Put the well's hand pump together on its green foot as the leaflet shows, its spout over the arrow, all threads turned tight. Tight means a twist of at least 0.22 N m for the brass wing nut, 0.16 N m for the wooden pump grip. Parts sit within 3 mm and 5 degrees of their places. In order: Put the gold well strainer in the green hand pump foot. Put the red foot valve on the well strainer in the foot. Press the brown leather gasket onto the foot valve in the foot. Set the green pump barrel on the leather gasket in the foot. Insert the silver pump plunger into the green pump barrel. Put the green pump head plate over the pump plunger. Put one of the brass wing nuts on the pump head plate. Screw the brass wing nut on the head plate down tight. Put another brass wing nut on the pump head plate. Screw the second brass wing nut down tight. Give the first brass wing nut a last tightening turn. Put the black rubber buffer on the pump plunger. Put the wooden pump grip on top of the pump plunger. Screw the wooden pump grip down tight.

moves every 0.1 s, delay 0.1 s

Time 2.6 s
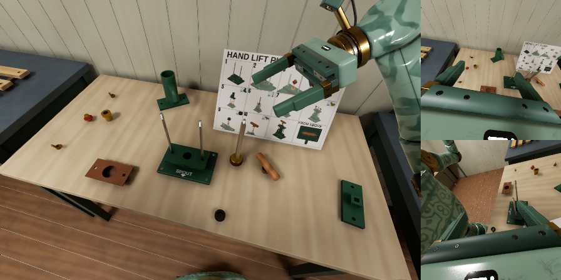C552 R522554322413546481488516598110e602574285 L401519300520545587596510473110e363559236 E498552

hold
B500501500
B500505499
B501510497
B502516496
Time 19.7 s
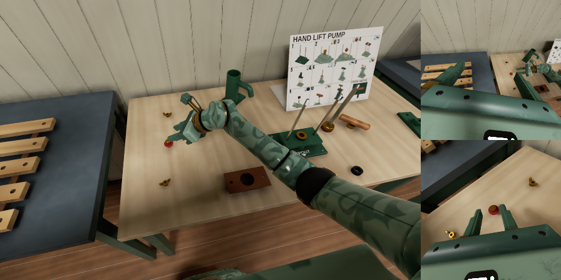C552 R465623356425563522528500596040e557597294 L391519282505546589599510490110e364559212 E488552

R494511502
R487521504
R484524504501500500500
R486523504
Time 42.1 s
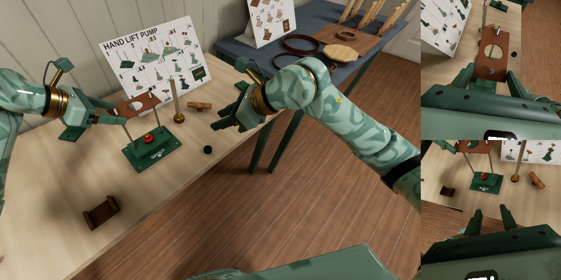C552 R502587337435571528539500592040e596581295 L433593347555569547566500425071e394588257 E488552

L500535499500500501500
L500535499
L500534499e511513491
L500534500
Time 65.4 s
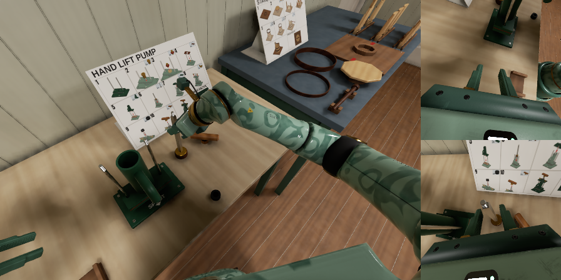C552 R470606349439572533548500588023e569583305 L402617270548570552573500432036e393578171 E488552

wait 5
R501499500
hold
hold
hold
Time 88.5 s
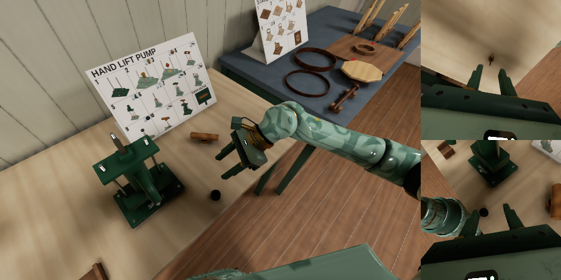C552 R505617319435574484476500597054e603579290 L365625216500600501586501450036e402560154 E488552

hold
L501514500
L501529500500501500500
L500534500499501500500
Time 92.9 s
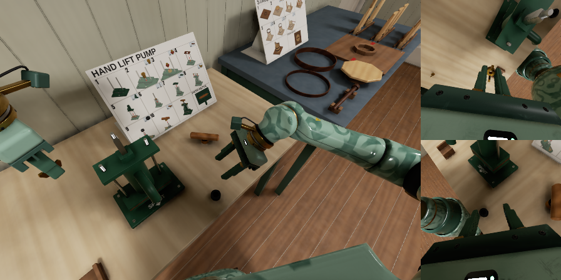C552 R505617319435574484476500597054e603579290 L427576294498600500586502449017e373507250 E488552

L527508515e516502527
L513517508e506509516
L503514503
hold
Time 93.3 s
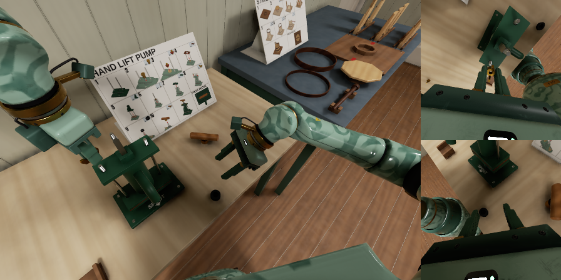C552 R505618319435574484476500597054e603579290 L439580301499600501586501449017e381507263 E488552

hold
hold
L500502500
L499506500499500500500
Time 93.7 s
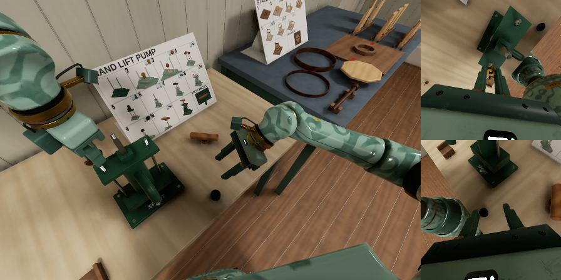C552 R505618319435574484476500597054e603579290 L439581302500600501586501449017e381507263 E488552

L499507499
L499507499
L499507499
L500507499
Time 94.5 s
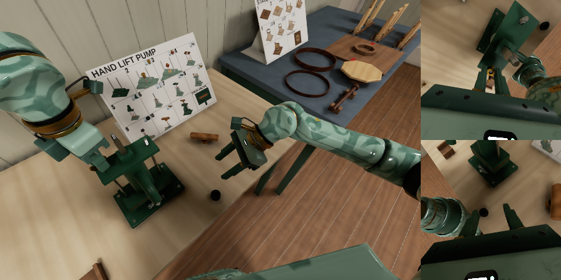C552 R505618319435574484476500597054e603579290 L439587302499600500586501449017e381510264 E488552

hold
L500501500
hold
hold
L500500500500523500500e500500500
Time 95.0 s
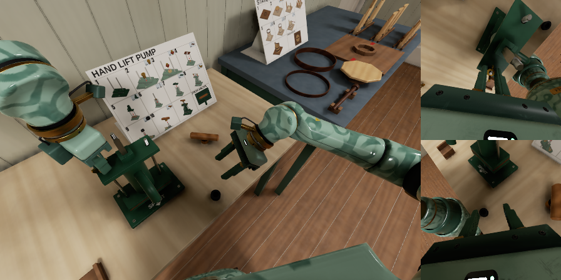C552 R505618319435574484476500597054e603579290 L439589302500600500586500449017e381511265 E488552

L500500500500546500500
L500500500500556499500e501497499
L500500500500557499500
L500500500500557499500e502497500
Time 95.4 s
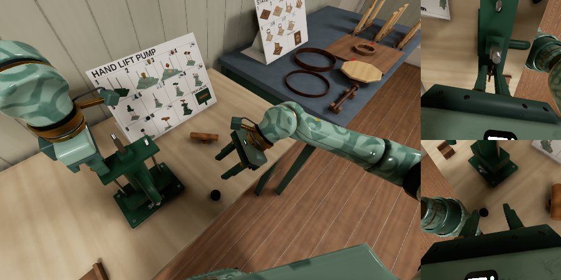C552 R505618319435574484476500597054e603579291 L439589301500600500548500412017e381509265 E488552

L500500500500556500500
L500500500500556500500e502497501
L500500501500556500500
L500500501500557499500
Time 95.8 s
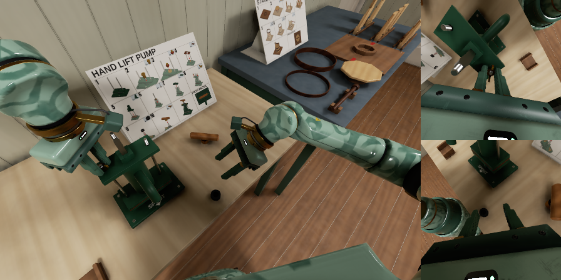C552 R505618319435574484476500597054e603579291 L439589301500600499468499405017e382508265 E488552

L500500501500553499510e502496500
L500500501501533500508
L500500501501512500500
L501499499500502500500
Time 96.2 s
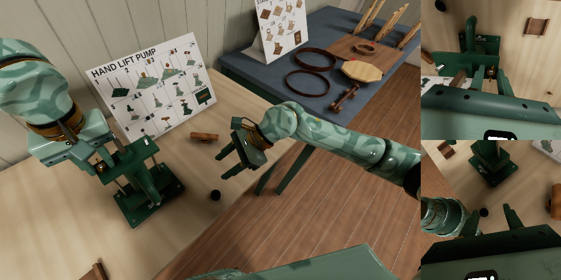C552 R505617319435574484476500597054e603579290 L439589301500600498415500448025e383506265 E488552

L500497499
L500487499
L499478499
L497481499
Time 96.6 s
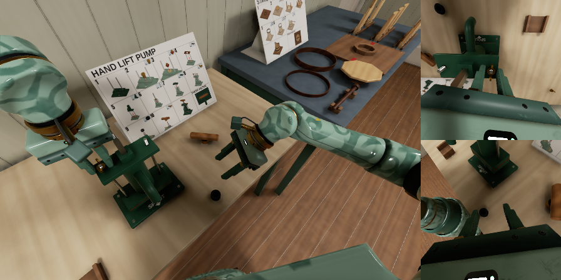C552 R505617319435574484476500597054e603579290 L439587301501600498414500450025e383505264 E488552

L493491499500500500475
L487499500e491505492
L484502500
L489502499
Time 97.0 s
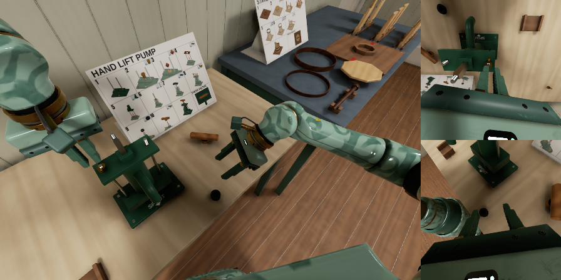C552 R505617319435574484476500597054e603579290 L436582301501600498414500450000e381503260 E488552

L496501499
L500506500
L500512500
L500510499
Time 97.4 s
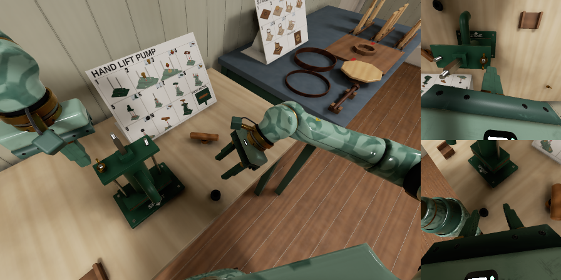C552 R505617319435574484476500597054e603579290 L433584301501600498414500450000e379505260 E488552

L500504499
hold
hold
L505500511500493500500
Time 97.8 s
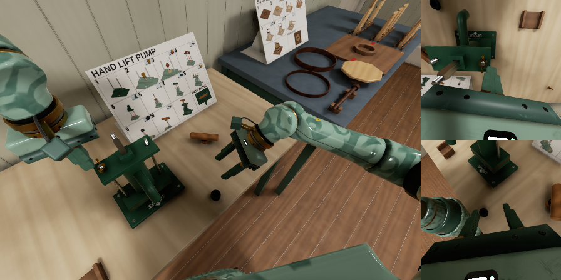C552 R505617319435574484476500597054e603579290 L433586301501600498414500450000e379506260 E488552

L511500519500486500500
L520500515500483500500
L526499506501483500500
L524499491501483500500e509501510
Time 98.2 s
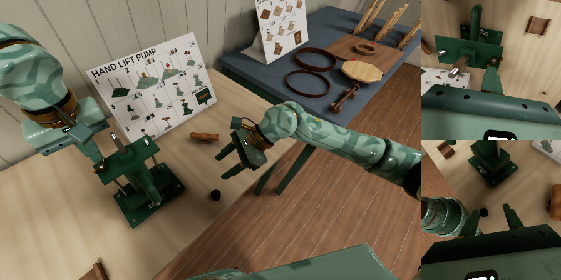C552 R505617319435574484476500597054e603579290 L437586306500600498423499436000e384505265 E488552

L517500479500483500500
L505500473500483499500
L491499475500484500500
L480500482499484500500
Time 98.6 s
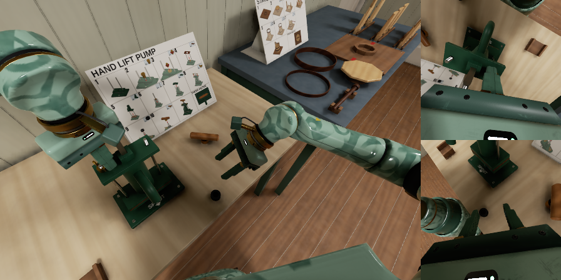C552 R505617319435574484476500597054e603579290 L444586300500600499441500419000e385505266 E488552

L474500493499483500500
L475500509500483500500
L482500520500483500500e496506498
L496500526500483501500e506505512
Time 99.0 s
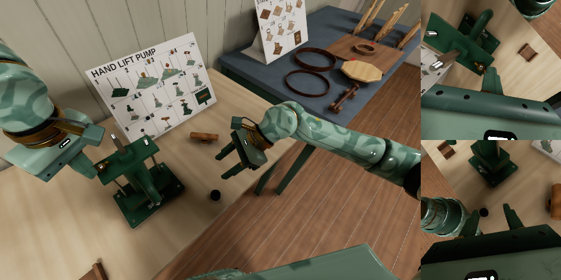C552 R505617319435574484476500597054e603579291 L435586297501600499462499407000e379506259 E488552

L509500525500483501500
L520500517501484501500
L526500505501484500500
L525499490500483500500
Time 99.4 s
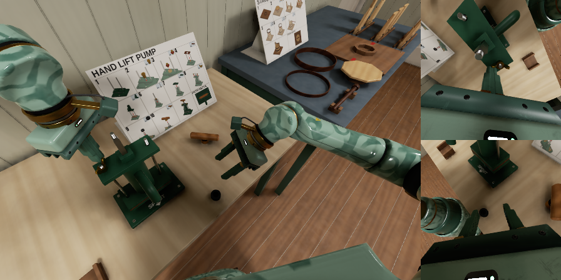C552 R505618319435574484476500597054e603579290 L438587307500600499490499401000e385507267 E488552

L518499479500483500500
L505499474500483500500
L492500474500484499500e484504484
L480500482500484500500e479506479
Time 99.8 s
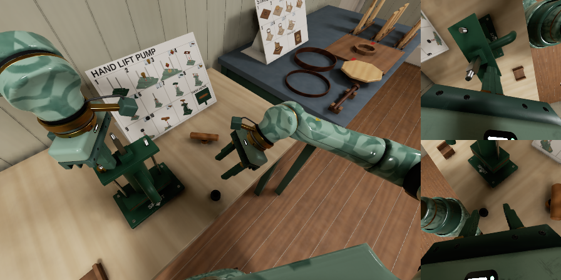C552 R505618319435574484476500597054e603579290 L444586300500600499512499401000e385506267 E488552

L473500493500483500500
L475500508499483500500
L482500520499483500500
L496500525500483501500
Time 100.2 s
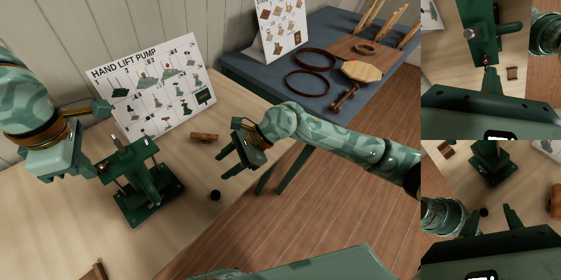C552 R505618319435574484476500597054e603579291 L435587297501600500535499407000e378508259 E488552

L509500525501483501500
L520500517501484501500
L526500506500484500500e514501518
L525500491500483500500e508502511
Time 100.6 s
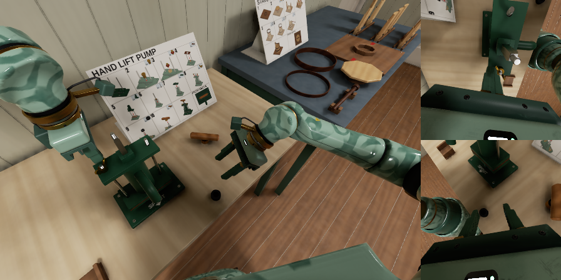C552 R505618319435574484476500597054e603579290 L437587306500600499558500418000e383508266 E488552

L518500479500483500500
L505499473500483500500
L492499474501483500500
L480500482500483500500
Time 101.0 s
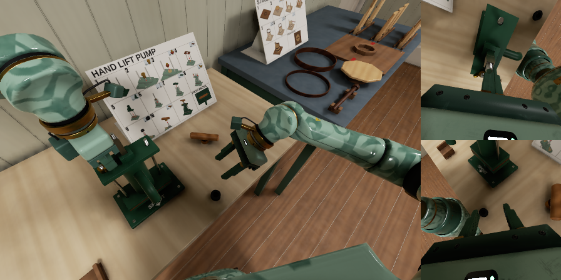C552 R505618319435574484476500597054e603579290 L444587300499600500576500435000e384508267 E488552

L474500493499484500500
L475500508499484500500
L481500520500483501500e495506497
L495500526500483501500
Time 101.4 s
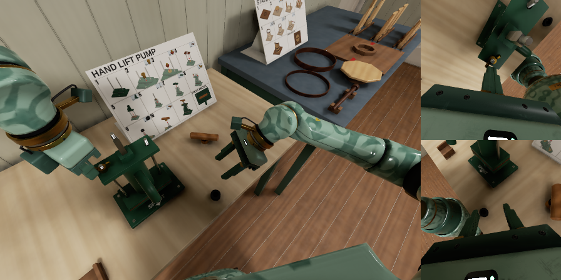C552 R505618319435574484476500597054e603579291 L435587297500600499590500455000e378509260 E488552

L509500525500483500500
L520500517500483501500
L526500505500483501500
L525499491501484500500
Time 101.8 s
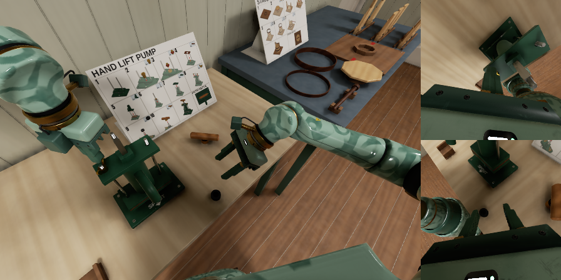C552 R505617319435574484476500597054e603579290 L437587306499600499598500480000e382510266 E488552

L518499480501484500500
L504500475500483500500e491504493
L494499476500484499500
L492493484500490500500
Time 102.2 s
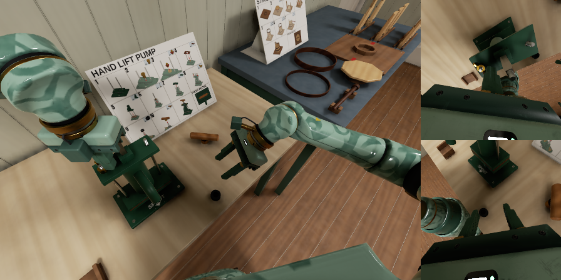C552 R505618319435574484476500597054e603579290 L443587299499600500600501507000e382511266 E488552

L496487493
L500489499
hold
hold
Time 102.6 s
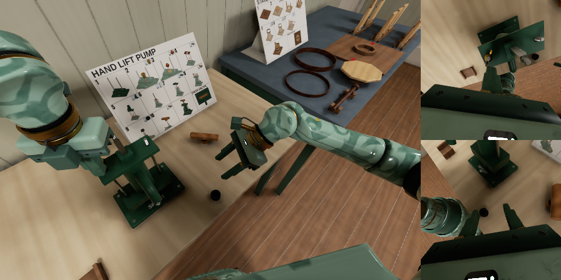C552 R505618319435574484476500597054e603579290 L442584296499600500599501513000e381509264 E488552

hold
E509500
E532500
E560500
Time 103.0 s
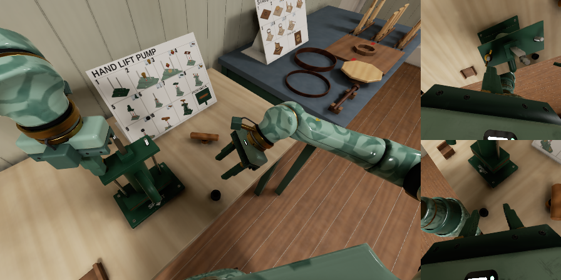C552 R506618319435574484477500597054e603579290 L442584297499600500599501512000e381509265 E488552

E578500
E574500
E550500
hold
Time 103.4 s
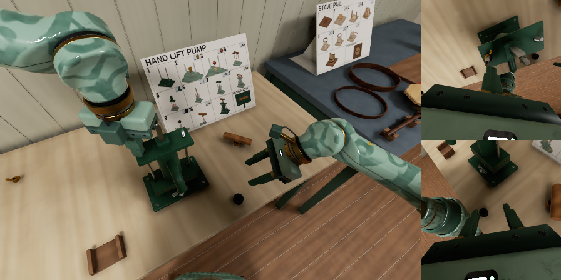C552 R529618314433574503504500600054e615579259 L462584309499600500599501485000e394509295 E504552

hold
hold
hold
hold
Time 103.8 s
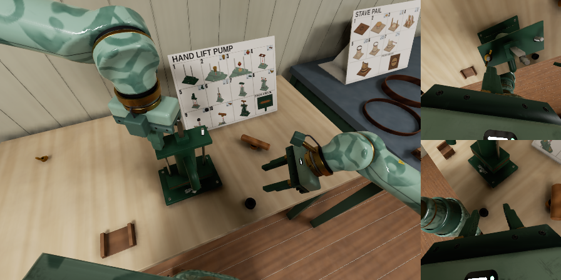C552 R536618311433574508513500599054e617579249 L469584312499600500597501476000e400509304 E509552

hold
L499483499
L495469499500498500536
L478474497500492500500
L460489496499486500500e462506474
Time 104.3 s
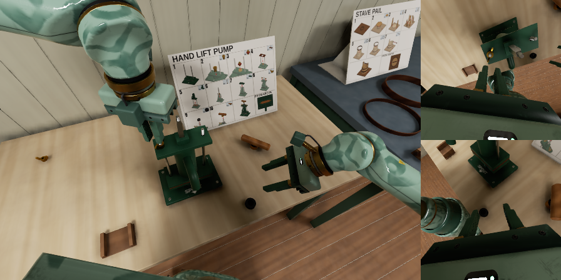C552 R536618311433574508513500599054e616579249 L467576312499600500598501479030e399505301 E509552

L449501495500482500500e455517469
L447507495500481500500
L447508494500480501500
L446509494500480501500
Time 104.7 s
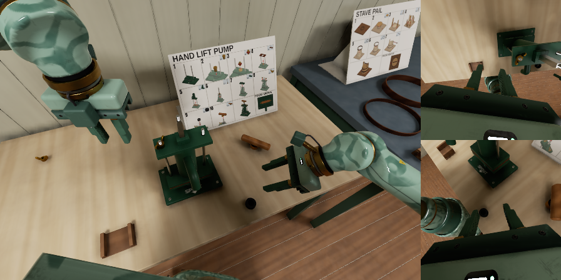C552 R536617311433574509513500599054e617579249 L443576310500600500600500508036e377513284 E509552

L446509495500480501500
L446510495500481501500
L446510494500481502500
L446509494499480502500
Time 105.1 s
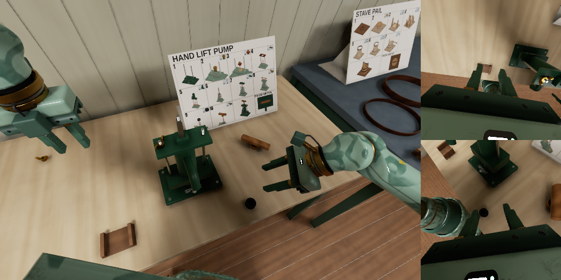C552 R536617310433574508513500599054e617579249 L424580308500600500595500533036e366524269 E509552

L446509494499480501500e490550460
L446510494500480501500
L445511493500480502500
L447510494499480502500e500519467
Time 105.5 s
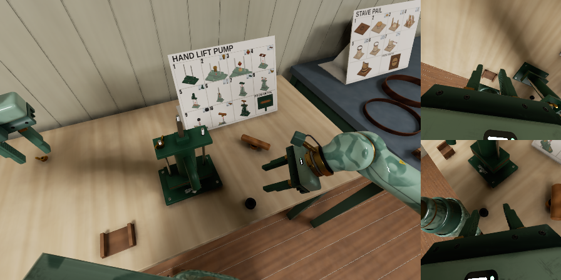C552 R536617310433574508513500599054e617579248 L401584306501600500581499558036e361546251 E509552

L448511497499480502500e501508475
L450513500499480502500e501505481
L453516505500480502500
L457518510500480502500
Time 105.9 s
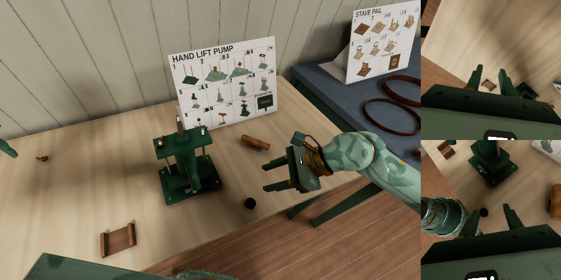C552 R536618311433574508513500599054e617579249 L380589306500600499561500579036e361552239 E509552

L462521516500480502500
L466525521500481501500
L470528527500481501500
L474529531501481501500
